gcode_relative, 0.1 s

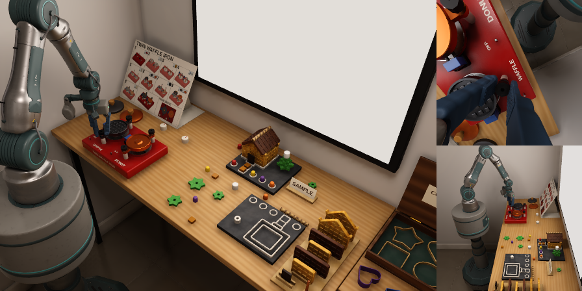R 380 221 101, 0 -1 -100, -78 62 0, 24. Base. Camera -185 -1105 1139, 53 56 -63, 73 -68 0

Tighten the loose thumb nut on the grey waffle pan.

G91 G1 X2.4 Y1.4 Z-0.1 A-0.1 B0.0 C-12.6 S10.5
